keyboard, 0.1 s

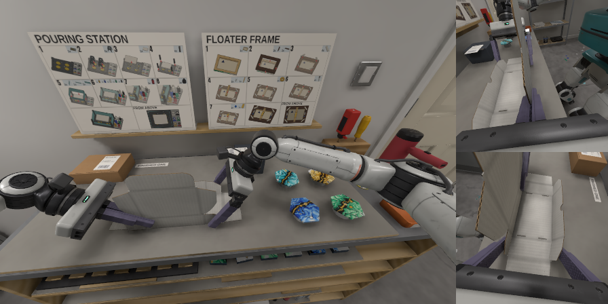R -46 421 305, -52 85 -4, -7 0 100, 128. L -216 398 231, 82 57 7, 8 0 -100, 2. Base. Head -12 35. Camera 1291, 0 58 81, 100 0 0

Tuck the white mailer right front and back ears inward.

R> a10 s1 j4 L> x2
